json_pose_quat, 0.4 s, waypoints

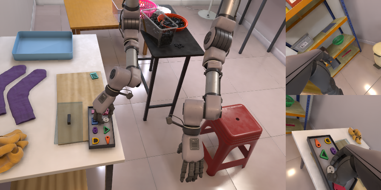R 344 -313 38, -9 12 -99, 58 -80 -14, 24, tips 15 28 124, 22 67 125, 5 67 125, -11 40 66, -27 37 59. L 622 -23 104, 0 0 -100, -100 0 0, 96, tips 15 12 123, 26 -105 124, 5 -106 125, -16 -106 122, -40 -102 103. Base. Camera 1082 -308 916, -71 14 -69, 8 99 12
{"right": {"position": [0.344, -0.313, 0.038], "rotation": [0.068, -0.949, -0.307, 0.023], "gripper": 0.024, "thumb": [0.015, 0.028, 0.124], "index": [0.022, 0.067, 0.125], "middle": [0.005, 0.067, 0.125], "ring": [-0.011, 0.040, 0.066], "little": [-0.027, 0.037, 0.059]}, "left": {"position": [0.622, -0.023, 0.104], "rotation": [0.000, -0.707, 0.707, 0.000], "gripper": 0.096, "thumb": [0.015, 0.012, 0.123], "index": [0.026, -0.105, 0.124], "middle": [0.005, -0.106, 0.125], "ring": [-0.016, -0.106, 0.122], "little": [-0.040, -0.102, 0.103]}, "base": [0.000, 0.000, 0.000]}

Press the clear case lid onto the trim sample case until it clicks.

{"right": {"position": [0.344, -0.315, 0.049], "rotation": [0.066, -0.950, -0.305, 0.023], "gripper": 0.025, "thumb": [0.015, 0.027, 0.124], "little": [-0.027, 0.037, 0.060]}}
